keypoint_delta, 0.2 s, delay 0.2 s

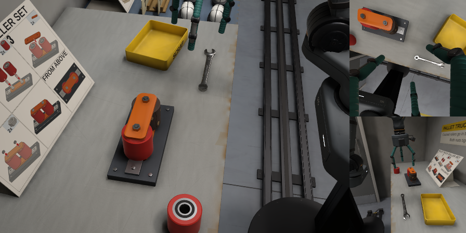R 57 526 775, -10 99 -7, -75 -3 66, 128. Base. Camera 757, 1 73 68, 100 -1 0

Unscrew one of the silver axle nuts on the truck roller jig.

R499499494500501502500500502 B500568500
